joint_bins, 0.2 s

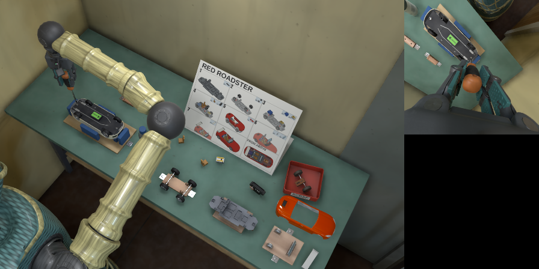R joints 112 9 92 92 112 93 -119, 633 207 1015, -1 2 -100, -39 92 3, 28. Torso joints 458. Camera -39 -687 2355, 45 22 -87, 47 -88 1

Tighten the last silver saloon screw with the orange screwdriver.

122 128 135 128 124 134 65 44 128
